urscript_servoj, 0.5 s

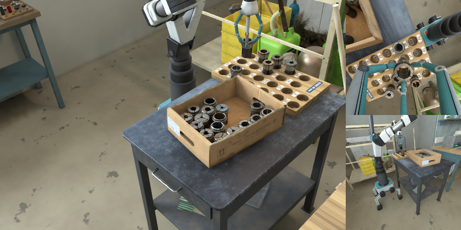R joints 130 24 -91 125 119 -84 -25, 428 30 976, 0 -1 -100, -55 83 -1, 50, tips 0 -31 198, 27 16 199, -28 17 199. Torso joints 224. Base. Camera 1325 -1201 1771, -60 50 -62, 68 73 -8
servoj([2.2607, 0.4238, -1.5957, 2.1885, 2.0683, -1.4658, -0.4281])
rq_move(182)
set_thumb([0.000, -0.031, 0.198])
set_index([0.027, 0.016, 0.199])
set_middle([-0.028, 0.017, 0.199])
set_torso([0.224])
set_base([0.000, 0.000, 0.0000])

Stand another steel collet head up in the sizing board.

servoj([2.2515, 0.4136, -1.5996, 2.1996, 2.0563, -1.4496, -0.4125])
rq_move(203)
set_thumb([0.000, -0.012, 0.194])
set_index([0.002, 0.001, 0.191])
set_middle([-0.003, 0.002, 0.191])
set_base([0.000, 0.000, 0.0001])
